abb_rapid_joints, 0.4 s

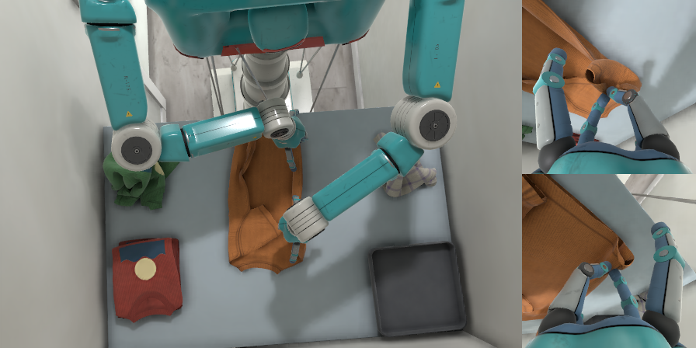R joints 56 16 -88 104 48 -68 22, 272 47 847, 4 28 -96, 15 95 28, 0, tips 0 -4 122, 75 0 122, 0 8 123, -75 0 122. L joints 66 12 -69 63 63 -79 -38, 501 15 890, 8 -4 -100, 16 99 -3, 0, tips 0 5 124, 75 0 122, 0 -7 123, -75 0 122. Torso joints 553. Base. Camera 495 -66 1932, -13 1 -99, 10 99 0
T_ROB_R: MoveAbsJ [56.1,15.7,-87.8,103.7,47.7,-68.1,22.1], vmax, fine, tool0;
T_ROB_R: g_MoveTo 0.0;
T_ROB_R: Set_thumb [0.0,-4.2,122.4];
T_ROB_R: Set_index [74.9,0.0,121.9];
T_ROB_R: Set_middle [0.0,8.1,123.4];
T_ROB_R: Set_ring [-75.4,0.0,122.1];
T_ROB_L: MoveAbsJ [65.7,11.7,-68.8,62.5,62.8,-78.5,-37.7], vmax, fine, tool0;
T_ROB_L: g_MoveTo 0.0;
T_ROB_L: Set_thumb [0.0,4.6,123.9];
T_ROB_L: Set_index [74.9,0.0,121.9];
T_ROB_L: Set_middle [0.0,-7.2,122.9];
T_ROB_L: Set_ring [-75.4,0.0,121.7];
Set_torso [552.8];
Set_base [0.0,0.0,0.0];

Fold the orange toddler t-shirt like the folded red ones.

T_ROB_R: MoveAbsJ [52.3,20.9,-88.3,107.7,41.8,-61.5,21.8], vmax, fine, tool0;
T_ROB_R: Set_thumb [0.0,26.8,93.4];
T_ROB_R: Set_index [75.0,0.0,121.8];
T_ROB_R: Set_middle [0.0,-34.2,74.9];
T_ROB_R: Set_ring [-76.0,0.0,121.4];
T_ROB_L: MoveAbsJ [65.2,6.6,-69.7,58.7,59.5,-74.3,-35.7], vmax, fine, tool0;
T_ROB_L: Set_thumb [0.0,-29.5,90.6];
T_ROB_L: Set_index [75.0,0.0,121.8];
T_ROB_L: Set_middle [0.0,34.6,75.3];
T_ROB_L: Set_ring [-75.9,0.0,121.9];
Set_base [-0.1,0.0,0.0];
